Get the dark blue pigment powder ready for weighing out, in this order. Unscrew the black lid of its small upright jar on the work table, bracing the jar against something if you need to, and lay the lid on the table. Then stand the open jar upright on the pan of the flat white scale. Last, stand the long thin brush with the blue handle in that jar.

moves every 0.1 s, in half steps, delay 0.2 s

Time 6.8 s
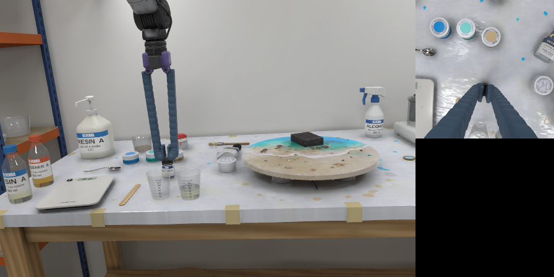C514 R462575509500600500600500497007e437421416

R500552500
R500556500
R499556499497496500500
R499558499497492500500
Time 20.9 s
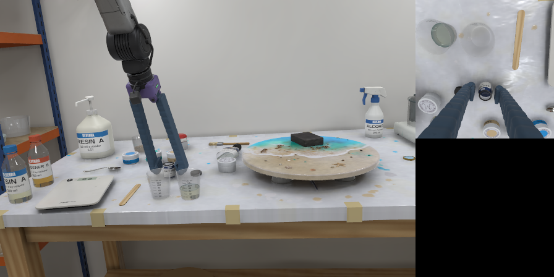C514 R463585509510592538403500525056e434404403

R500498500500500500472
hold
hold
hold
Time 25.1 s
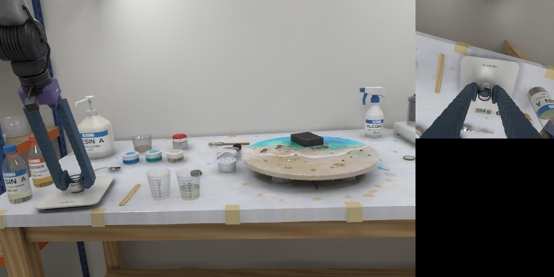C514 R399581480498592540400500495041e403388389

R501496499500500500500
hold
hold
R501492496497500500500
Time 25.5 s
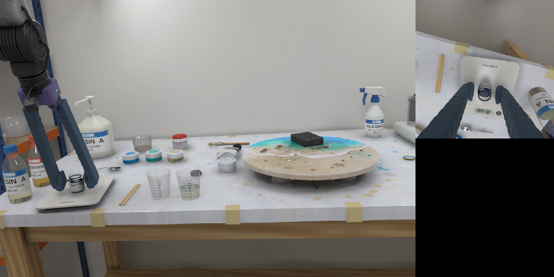C514 R399581480498591541400500495062e403388389

R502484490493500501500
R502466482486500500500
R500446475480500500500
R520436469480504500500
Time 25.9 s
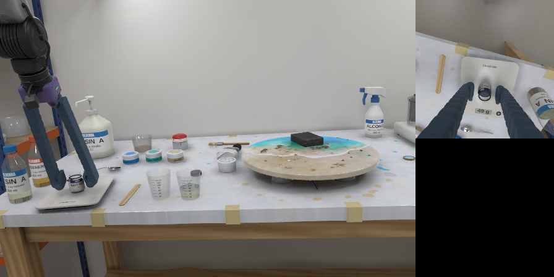C514 R399580479498592538400500495062e403387387

R544440465483512503500
R577452464490520504500
R602464468498526507500
R616474468504530507500
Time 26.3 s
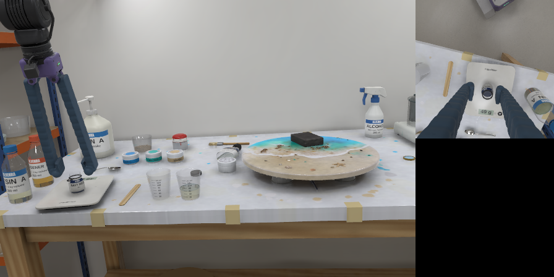C514 R403568473499597526400499499062e406381379

R624476469506532506500
R619476468506534506500
R621474469506534506500
R621476469506532506500
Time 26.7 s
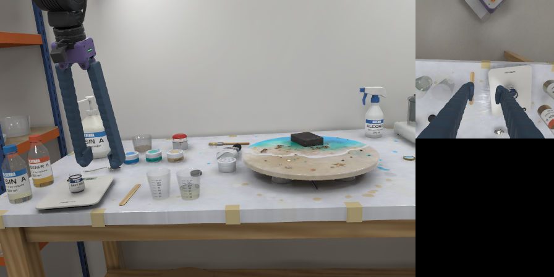C514 R427562466498596528402492520062e418376370

R619480468506532506500
R616484471507530504500
R611488473510528504500
R601490475513526504500
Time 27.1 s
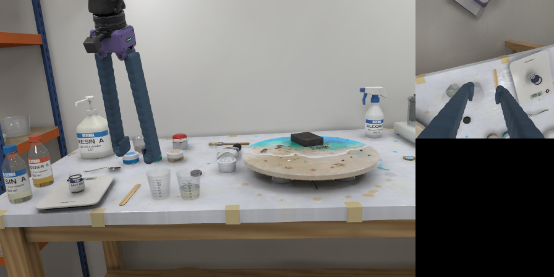C514 R453557460499594534411483542062e430373361

R587494480511522503500
R575496483511520503500
R572496486510518504500
R574496484513518504500
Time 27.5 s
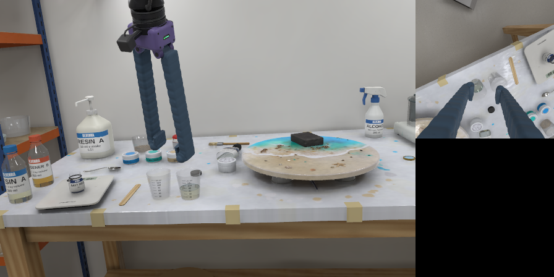C514 R475554455500591542421474556062e440373355

R574498487514518506500
R574498487515518507500
R585498487520518509500
R598498486524520510500
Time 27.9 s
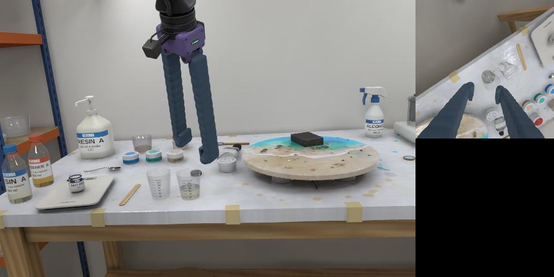C514 R490554452501586551431464562062e450374352

R608502488528522512500
R611504488532522513500
R611504488534520515500
R611506488535520516500
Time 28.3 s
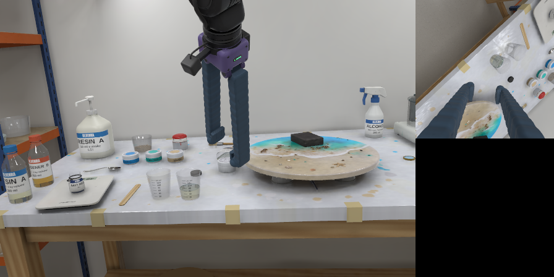C514 R510555449501577564444447564062e467380348

R606510489537518515500
R603512489537516515500
R601512489536514518500
R596510490536514518500
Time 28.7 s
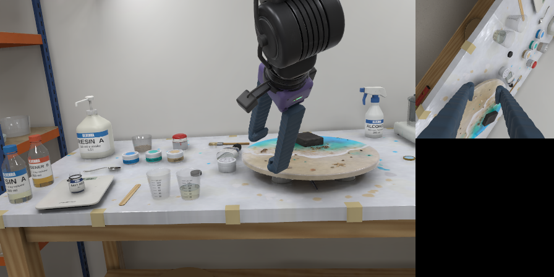C514 R534557446502559581460426555062e494395343

R594510490535512519500
R589512492535510519493
R579520496534508518500
R565528498534508518500
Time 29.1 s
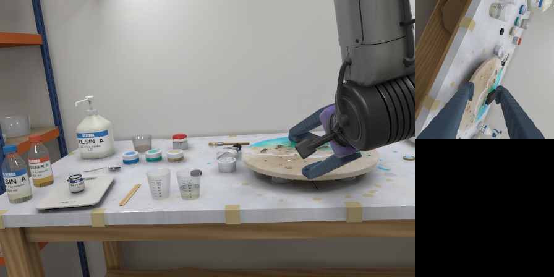C514 R553560444503540592474412539062e519418336

R551534504532508516488
R532544508529508516500
R518552513527506516495
R507544513522504512500
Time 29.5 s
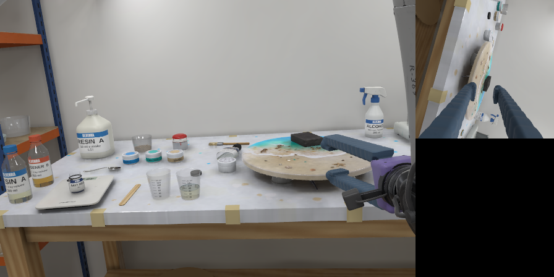C514 R571566443502516599490402516043e536446332

R501530510514504506500
R496512504506504503500
hold
R499500501
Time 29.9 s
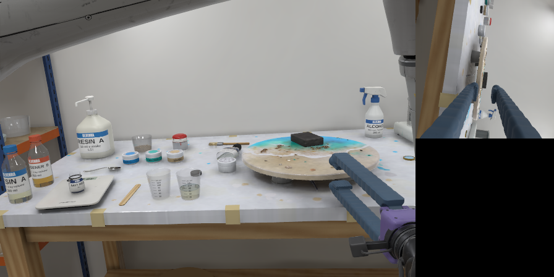C514 R574575445503502600499400502038e543469334

hold
hold
R499498501
R497498503
hold
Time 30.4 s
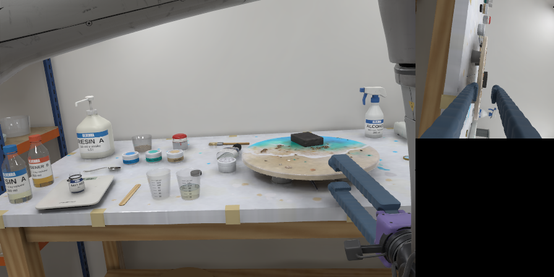C514 R573576445504500600500400500038e543470334

hold
hold
R500504511
R501510524
R504516538
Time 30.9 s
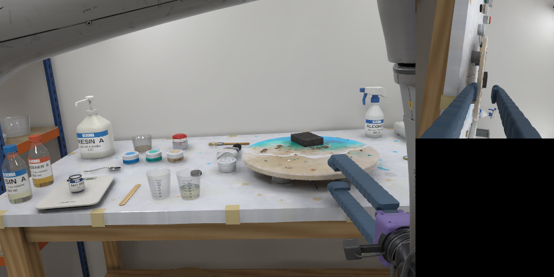C514 R573576445504500600500400500038e543470334

R505514548
R503508558
R502500568
R502498571
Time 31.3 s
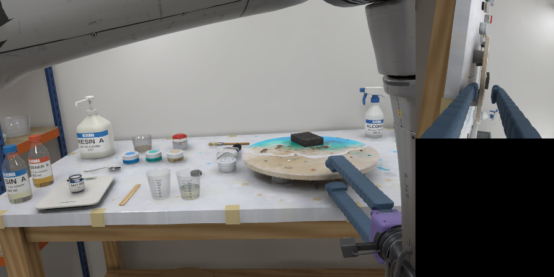C514 R574579453504500600500400500038e542474340

R502498571
R502498571
R503496569
R503496569
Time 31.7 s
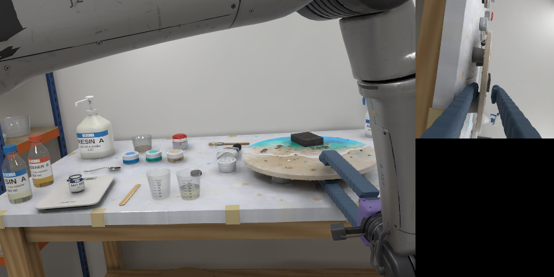C514 R574579468503500600500400500038e539476351

R500498569
R503498569
R500498569
R503498567
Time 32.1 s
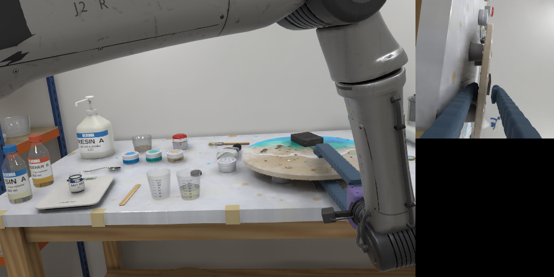C514 R575579483503500600500400500038e535478361

R502498562
R502496548
R499496534
R501496518
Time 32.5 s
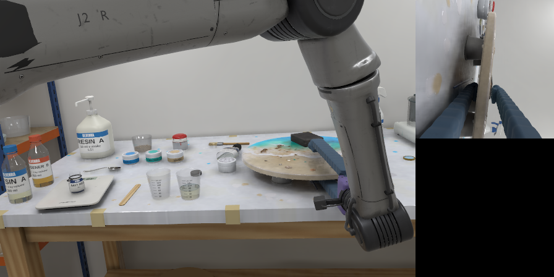C514 R576579498503500600500400500038e531481370

hold
hold
hold
hold
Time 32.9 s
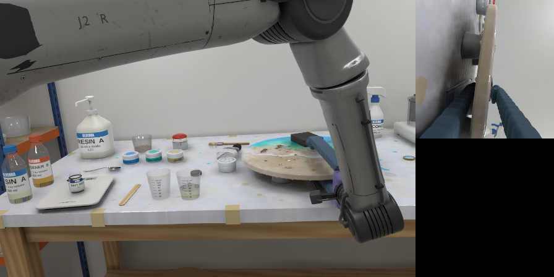C514 R576579503504500600500400500038e529482373

hold
hold
R501498499
hold
hold
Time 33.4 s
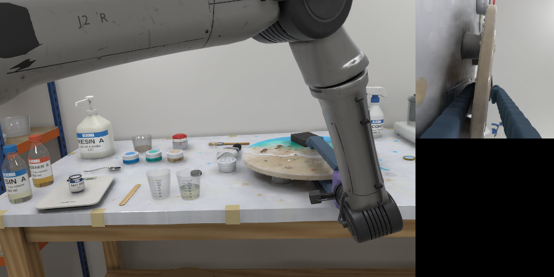C514 R576579503504500600500400500038e529481373

hold
R497496500
R494494500
R490494501
R486496500
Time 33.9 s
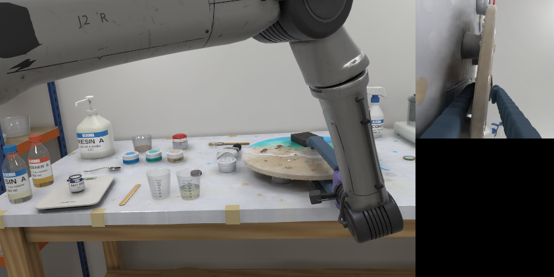C514 R576579503504500600500400500038e529481373

R482498501
R482498501
R482498501
R482498501
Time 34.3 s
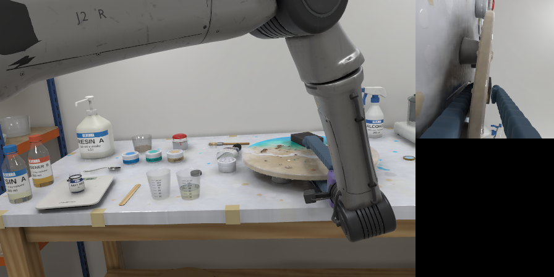C514 R573578503505500600500400500038e528480374

R482498501
R483500503
R490502501
R496506499
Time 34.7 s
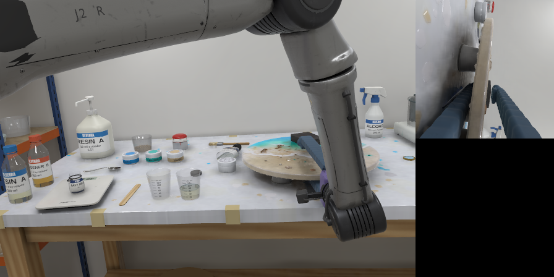C514 R569578503505500600500400500038e527478376

R497506486
R498504472
R495504457
R495504449
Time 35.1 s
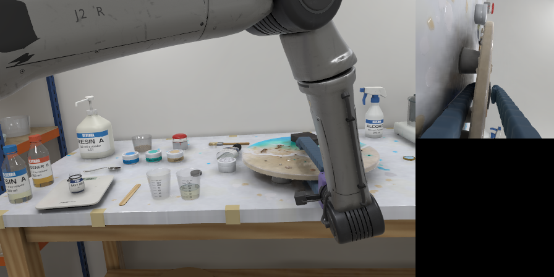C514 R568578502505500600500400500037e527478376

R495506443
R497504445
R497504445
R495504446
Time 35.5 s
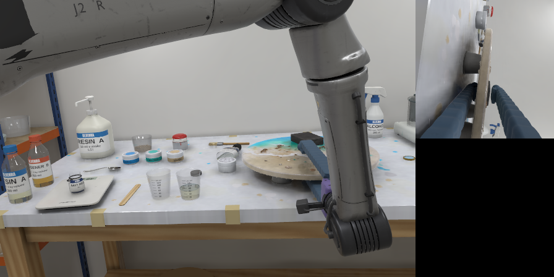C514 R567578491505500600500400500037e530477370

R495504446
R497504445
R497504445
R497504445
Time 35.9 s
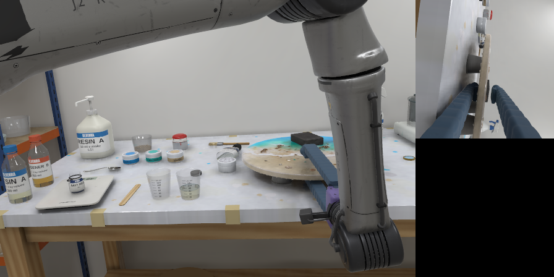C514 R566579482505499600500400499037e533475364

R495504446
R497504445
R494504445
R497504445
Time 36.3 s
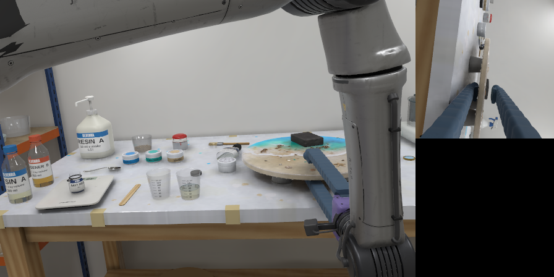C514 R565578471505499600500400499037e537474356

R495504446
R497504448
R495504452
R498504460
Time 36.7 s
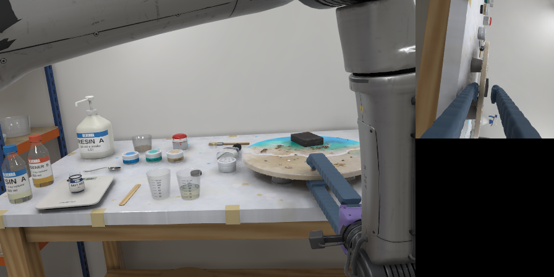C514 R564579459505499600500400499036e539473348

R499504476
hold
hold
hold
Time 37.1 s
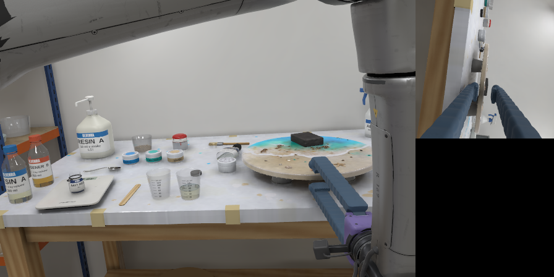C514 R564579452505499600500400499037e541473342

R500490492
R500478486494500497504
R500470483483498483500
R499472484469496466504
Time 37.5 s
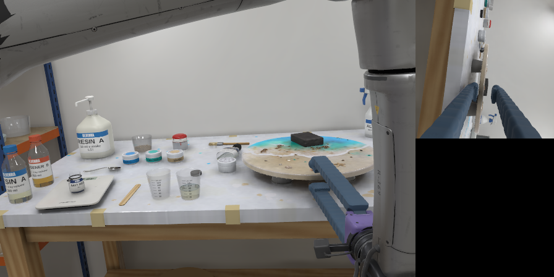C514 R563578451505500600500400500038e541471342

R496478484460492456500
R495486486457490453504
R499490487456484451500
R497492486453480451500
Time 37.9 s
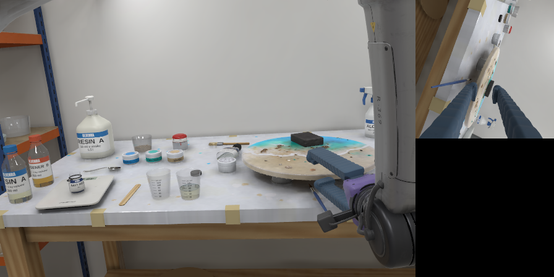C514 R563573448505520598473406521048e535449338

R497490486451476450504
R495492486450472451500
R496494487448466453500
R497496489447462454500
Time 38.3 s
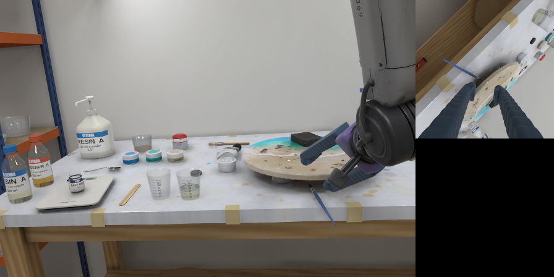C514 R563571445504549587437434540052e521422339

R499500490451462461503
R500504494457466470500
R500506494461468474500
R499506496466468477500
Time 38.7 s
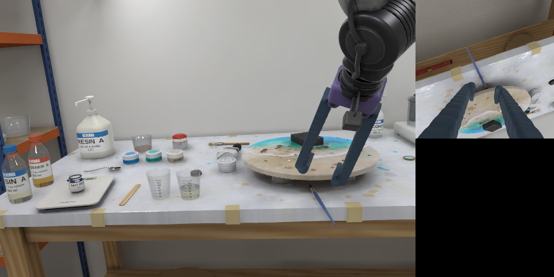C514 R562571442503572569413468537055e504405345

R499508499469468480500
R500508497471472484500
R500506497478478488500
R499504499485486493500
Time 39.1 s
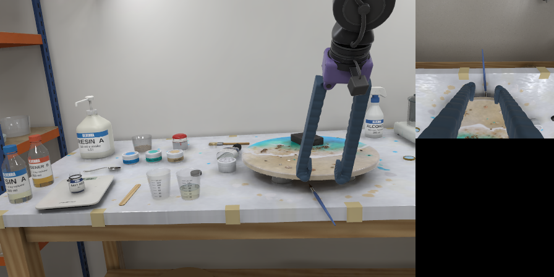C514 R563573441503587550402492519055e496401353

R499502499492494497500
R499500499497498497500
hold
R499498499500500500500
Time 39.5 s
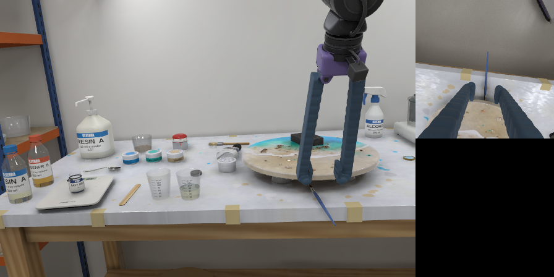C514 R563574441503592539400500508055e494402357

R500498500
hold
R501500501500500500490
R500506508500498500500
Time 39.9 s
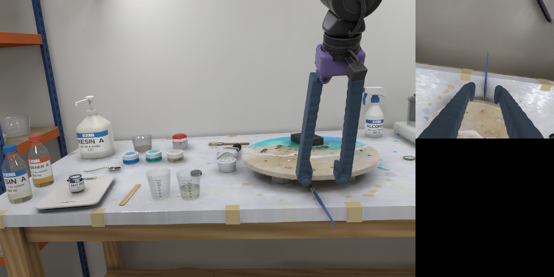C514 R563574441503592539400500508055e494402358

R500516517500496500460
R501532527497494500468
R501542535497494500500
R501540535
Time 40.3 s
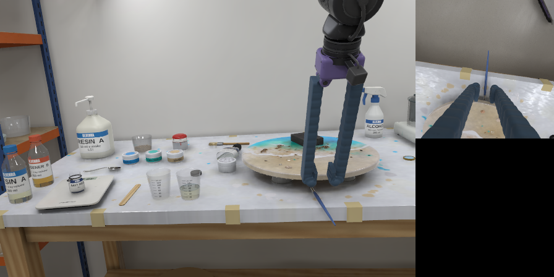C514 R563577443502592538400500506017e495403359

R502534525500498500500
R501528518
R500524514
R498516507
